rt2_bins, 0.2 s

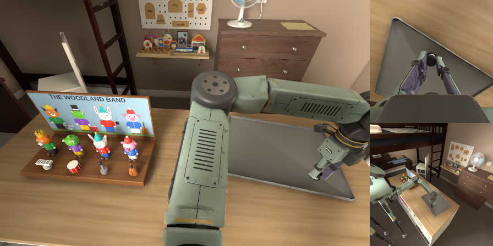R 587 -386 862, 0 0 -100, -37 93 0, 20. Base. Head 5 42. Camera 239 7 1351, 74 6 -67, 9 -100 0

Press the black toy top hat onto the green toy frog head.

0 129 150 133 128 130 131 222 128 128 128 128 128
